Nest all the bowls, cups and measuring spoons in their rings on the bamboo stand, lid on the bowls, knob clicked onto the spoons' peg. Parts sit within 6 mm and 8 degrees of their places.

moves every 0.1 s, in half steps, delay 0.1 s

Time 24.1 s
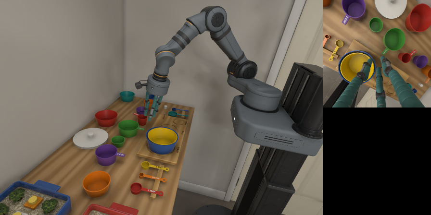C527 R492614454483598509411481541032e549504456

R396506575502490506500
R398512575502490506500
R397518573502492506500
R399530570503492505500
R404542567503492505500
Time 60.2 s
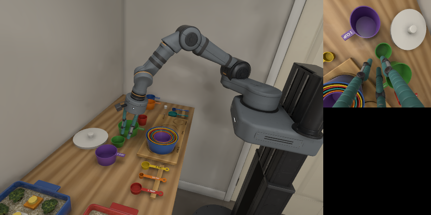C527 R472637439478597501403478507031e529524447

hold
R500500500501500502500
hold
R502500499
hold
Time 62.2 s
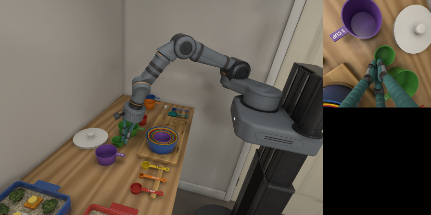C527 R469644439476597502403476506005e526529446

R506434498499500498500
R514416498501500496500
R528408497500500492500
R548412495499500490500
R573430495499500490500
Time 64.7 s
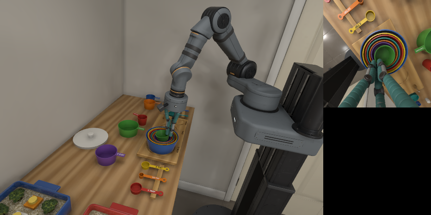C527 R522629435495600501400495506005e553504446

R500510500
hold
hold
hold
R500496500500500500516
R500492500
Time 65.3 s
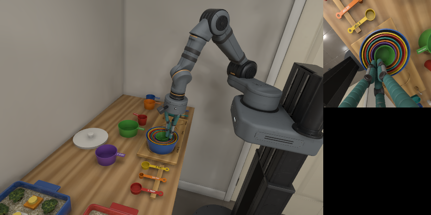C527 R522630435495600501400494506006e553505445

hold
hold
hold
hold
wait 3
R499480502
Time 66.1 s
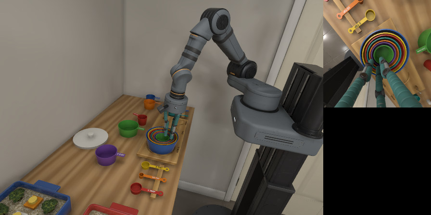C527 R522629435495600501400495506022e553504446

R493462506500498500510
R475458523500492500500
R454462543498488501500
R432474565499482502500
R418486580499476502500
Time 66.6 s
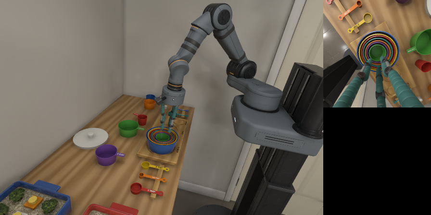C527 R515620442494600500400494499032e554500454

R412496583499474502500
R410506584499472504500e460538552
R414518583500472506500
R420530579500476506500
R435546559502480506500
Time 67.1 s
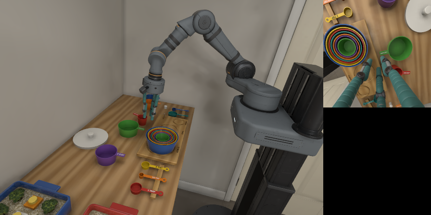C527 R492621465492600497403491475032e541510468

R454558537502484506500
R474552519501490504500
R489536507501494504500
R498520501
hold
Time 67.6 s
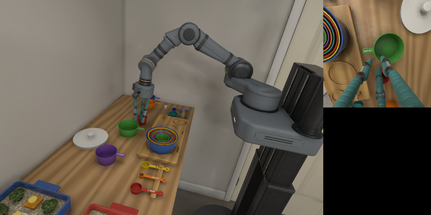C527 R483634473490599496407489465032e534520471

hold
hold
hold
R498514501
R494528502
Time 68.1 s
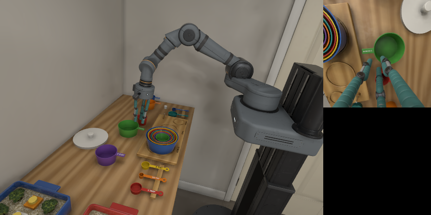C527 R483635473489599496407489465032e533521471

R494530502
R496522501500500500468
R498514501
hold
R500502500
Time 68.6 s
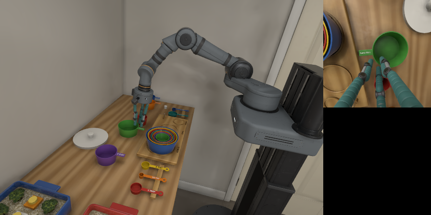C527 R482640473490599496407489465018e531525471

hold
hold
hold
hold
R500484500
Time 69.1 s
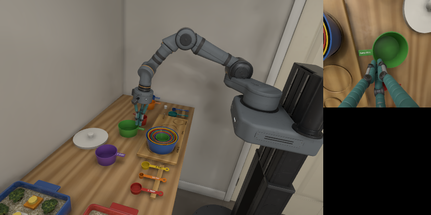C527 R482640473490599496407489465006e531525471

R502464499
R509444502500496500500
R523436508500490500500
R546442519500486500500
R569458527499484498500
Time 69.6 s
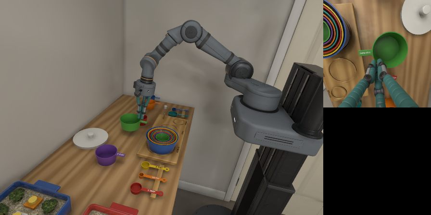C527 R488627475489599496409489459006e539514473

R589474532499480498500
R598488536499476498500
R602500535499476498500
R599508532499478498500
R587516523499482498500e555494521
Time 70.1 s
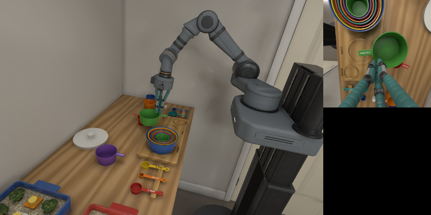C527 R514624484491599494420489441006e556505480

R570522513499488498500e539504515
R549522504499492498500e517506508
R527518499
R510510499500498500500
hold
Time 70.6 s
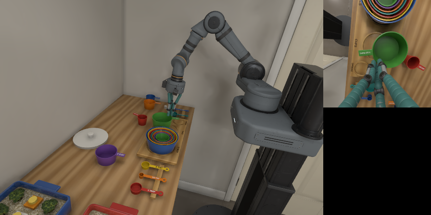C527 R525629485492599494424490435006e562506482

R502500499
hold
hold
hold
hold
R520504497498500501500
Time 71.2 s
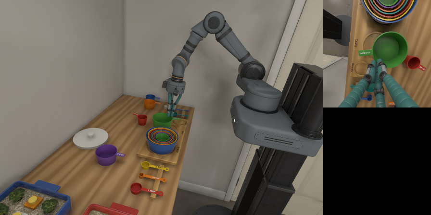C527 R525629485492599494424490435006e562506482

R537508492
R544514493
R540520494498500501500
R524522496
R508518498
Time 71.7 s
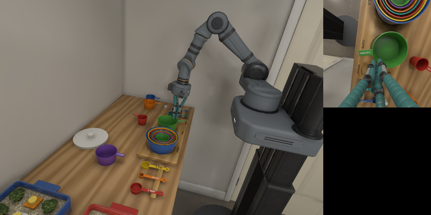C527 R535633484492599492424489436006e566507482

R502510499
R500504500
hold
hold
R500498500500500500516
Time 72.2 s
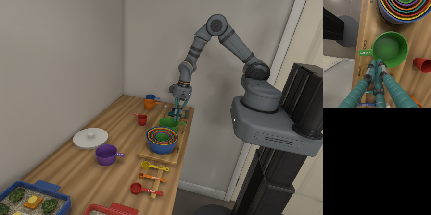C527 R535635484492599492424489436006e566508482

hold
R500498500
hold
hold
hold
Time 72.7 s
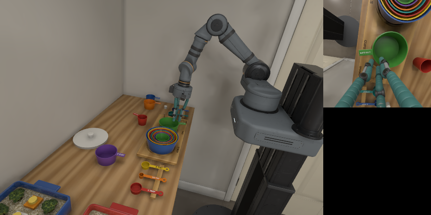C527 R535635484492599492424489436022e566508482

hold
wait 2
R500480500
R497458497500500500510
R483448484500502500500
R464450466
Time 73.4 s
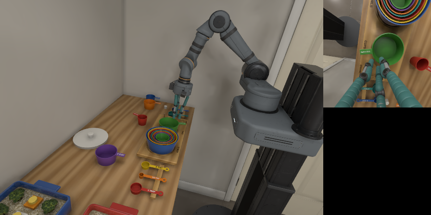C527 R534627482491599492424488436026e568503481

R438460444499502498500
R418472424499502498500
R410484416501504498500
R410490416502504499500
R412496416501504502500
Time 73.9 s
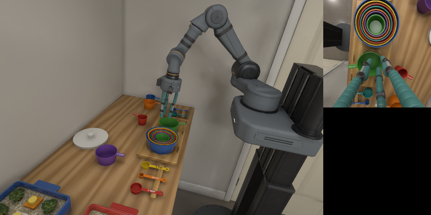C527 R512620463492599493422490438032e555501468

R412498416501504502500e445528448
R409500414500504500500e441534447
R409504414501504502500e438532444
R407508415499504502500
R408512417499504502500
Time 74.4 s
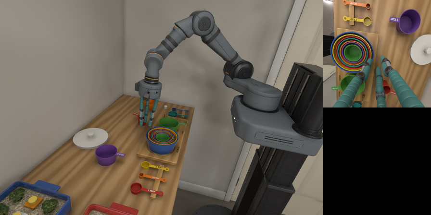C527 R487621440492599493420490441032e538509453

R410518418
R415526421501502502500
R428538432501502502500
R443548449
R466546474501502504500
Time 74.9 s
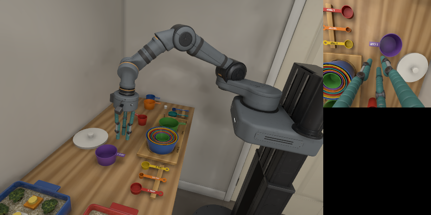C527 R467629420493600494418491443032e520524437

R487536491
R498520501
hold
hold
hold
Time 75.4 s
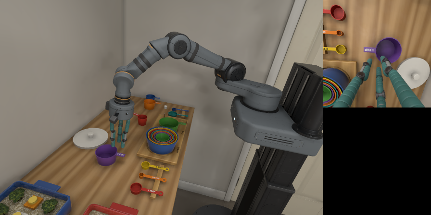C527 R465634419491599494418489444032e519528436

R500500500
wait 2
R494514502
R488526503
R490528501
R494522500500500500468
R500514500
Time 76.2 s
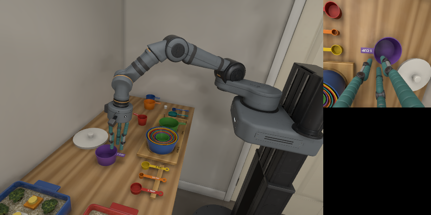C527 R463639419491599494418490444032e516532435

R500506500
hold
hold
hold
hold
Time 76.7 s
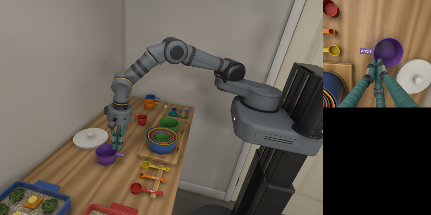C527 R463640419491599494418490444006e516533435

hold
R500478500
R502454501
R508424508500498500500
R519406518499494498500
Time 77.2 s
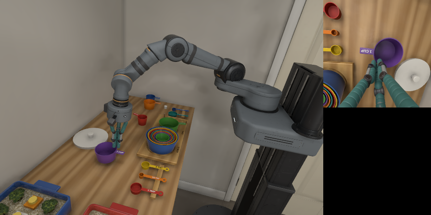C527 R463634419491599494418489444005e519526436

R541406537499492498500
R560422556501492498500
R577444573501492498500
R587464580501492496500e572452562
R593482585501490496500e575460563
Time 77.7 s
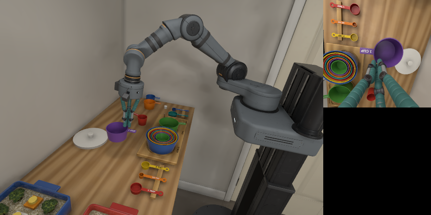C527 R478613433491599494422489438005e536508449

R593492587501490496500
R593500587501490498500
R593504587501490498500
R593506587501490496500
R591510586501490496500
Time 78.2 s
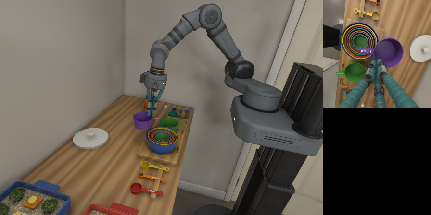C527 R503612456493600495429491431005e554499464

R591514586499492498500
R588516584499492498500
R580516574501494498500
R568520563501496498500
R546522542
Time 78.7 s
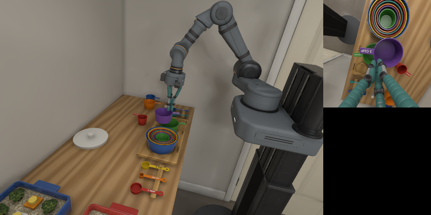C527 R527616478495600494434492426005e567496477

R525520524502498499500
R511512510
hold
hold
hold
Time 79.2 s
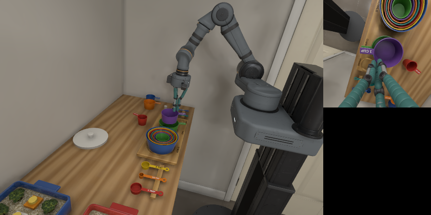C527 R532619483495600495435493425005e568497479

R498500501
hold
hold
hold
R500514500498496501500
R499528502498494501500
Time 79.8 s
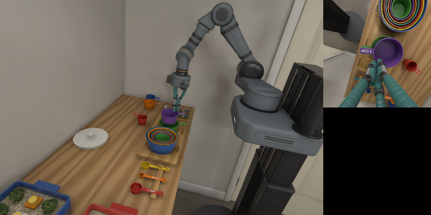C527 R532620483495600495435493424005e567498479

R499540502498496501500
R500542500
R500536500
R500526500
R500518500
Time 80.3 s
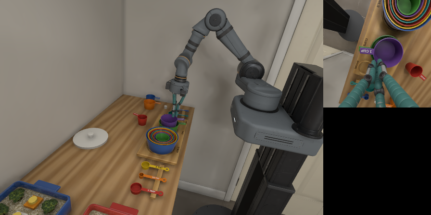C527 R531630483496600494437492423005e561505481

R502514501
hold
R500502500
hold
hold
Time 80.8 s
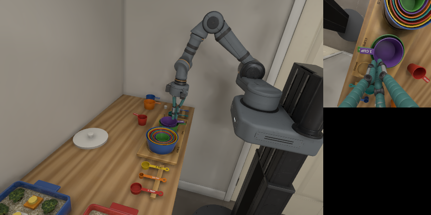C527 R532632483495600494437492423005e561506481

R500496500500500500516
R500494500
hold
hold
hold
hold
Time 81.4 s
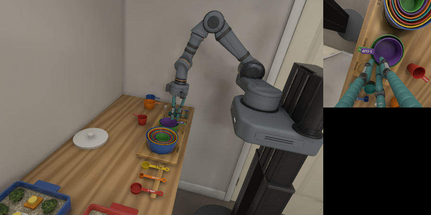C527 R532632483495600494437492423022e561505481

hold
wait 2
R499482502
R498464509500500500510
R489454530500502500500
R479456555500504500500
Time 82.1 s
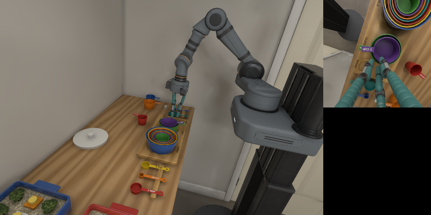C527 R531625486495600494437492423028e564501482

R466466581498506501500
R458478600498506501500e499522552
R456488607500508500500
R456492609501510502500
R452498608501510504500
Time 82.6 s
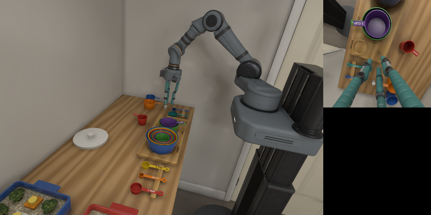C527 R520619513494600493431491428032e563507496

R452502610501510504500
R452508610502508501500
R452512610502508501500
R453520603501508504500
R456528599501508504500
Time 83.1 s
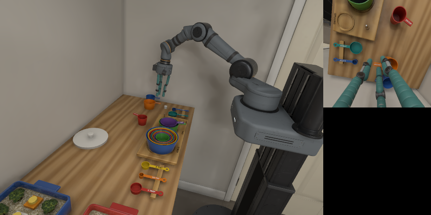C527 R508621542493599492426490434032e553524511

R463542580503506503500
R470552558503504503500
R480548532
R489536513502502501500
R495520503
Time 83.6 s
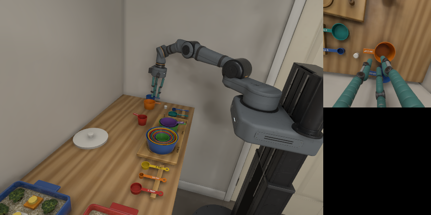C527 R503633555491599493423489437032e547545517

hold
hold
R498500501
hold
hold
R501514504
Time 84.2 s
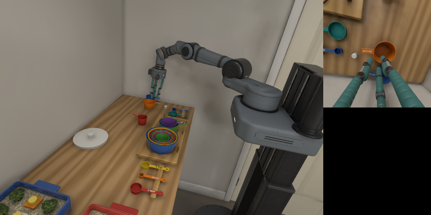C527 R502634556491599494423489437032e546545517

R503528505
R503532503
R498524501502500499468
R498512499
R499506498500500500500
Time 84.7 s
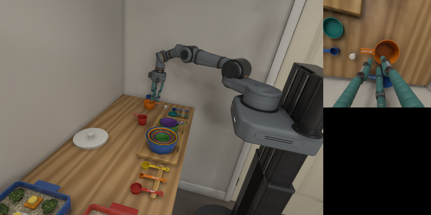C527 R503640556491599494423490437027e546550518

hold
hold
hold
hold
hold
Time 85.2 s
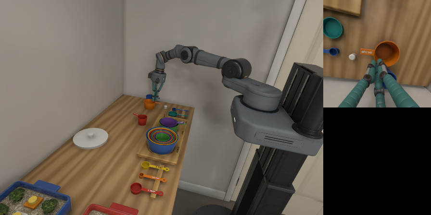C527 R503640556491599494423489437006e546550518

R500480500
R499456498
R505426488500498500500
R510408475500496500500e518414489
R522408449499494498500e530396473
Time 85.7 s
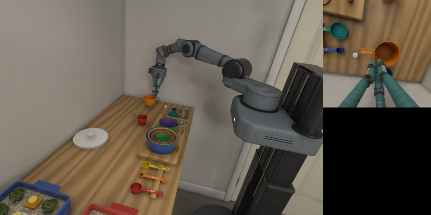C527 R503626554491599495424490436005e549536516

R531422423499492498500
R540444400499492498500
R545466389499492498500
R546482384499490496500
R548492384497490497500
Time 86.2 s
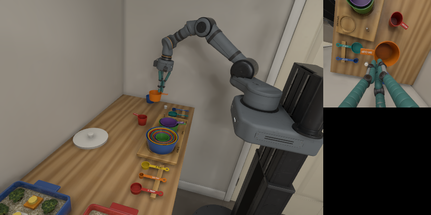C527 R513612528492600496429491430005e560509501

R547500382497492497500
R547502382499492496500
R546506384499490496500e528470443
R545510387499492498500
R542516400498494499500
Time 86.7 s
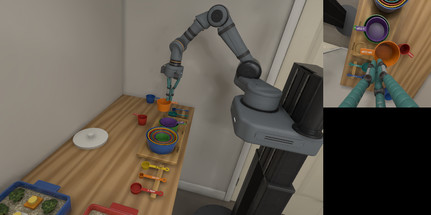C527 R525613496494600496435493424005e569498485

R534518417498496499500
R522520442
R512520468499498498500
R505514488
hold
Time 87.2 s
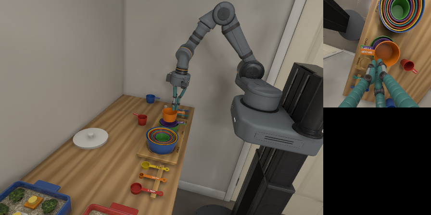C527 R531618483495600496437493423005e569497478

R500500500
hold
hold
R499514498498496501500
R498528499498494501500
R498538501
